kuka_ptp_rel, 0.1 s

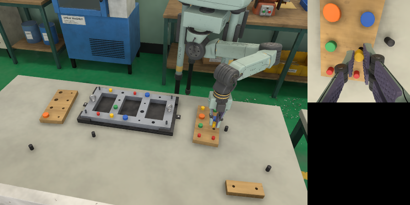R joints -88 101 79 112 76 96 131, 610 227 67, 0 0 -100, -39 92 0, 15. Torso joints 571. Base. Camera 1380 324 806, -67 -34 -66, -46 89 1

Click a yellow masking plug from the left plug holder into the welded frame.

PTP_REL {A1 1.50, A2 1.05, A3 -1.16, A4 0.71, A5 -1.52, A6 0.35, A7 -2.63}
GRIP(0.2)
